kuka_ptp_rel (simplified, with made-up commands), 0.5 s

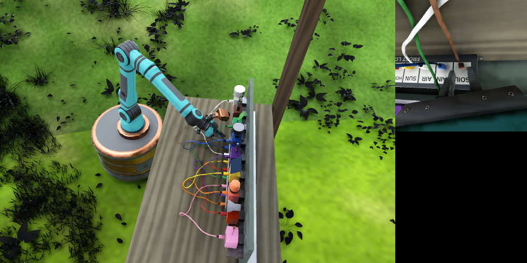R joints 25 7 110 67 21 -93, 817 -279 882, 83 -3 -56, -11 97 -21, 28. Base. Camera 882 -1327 2198, -13 62 -77, 97 23 2

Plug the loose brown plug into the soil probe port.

PTP_REL {A1 2.15, A2 -7.14, A3 1.63, A4 -20.79, A5 8.90, A6 18.45}
